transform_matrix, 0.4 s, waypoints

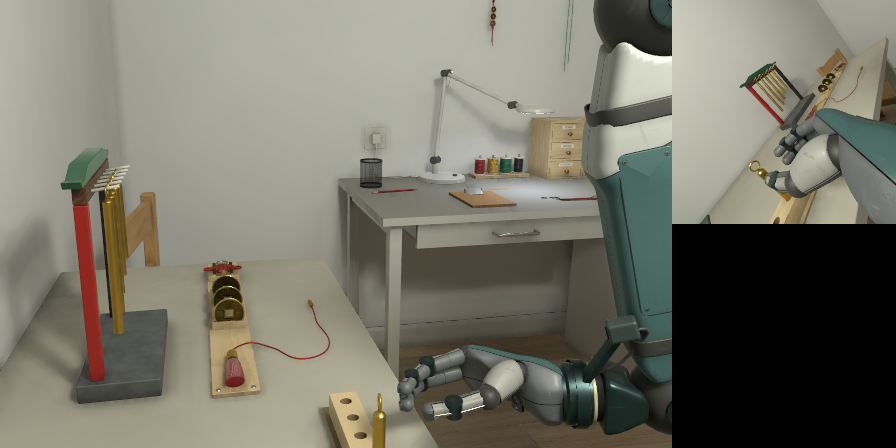R -80 -491 898, 30 -95 -9, -95 -30 0, 22, tips 15 29 125, 21 66 125, 4 65 125. Base. Camera 459 -696 1217, -94 21 -25, 22 98 0
matrix: 0.024 -0.955 0.296 -0.080 -0.089 -0.297 -0.951 -0.491 0.996 -0.003 -0.092 0.898; gripper: 0.022; thumb: 0.015 0.029 0.125; index: 0.021 0.066 0.125; middle: 0.004 0.065 0.125
base: 0.000 0.000 0.000

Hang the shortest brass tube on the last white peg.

matrix: 0.026 -0.946 0.324 -0.074 -0.086 -0.325 -0.942 -0.520 0.996 -0.003 -0.090 0.881
base: 0.001 0.000 0.000
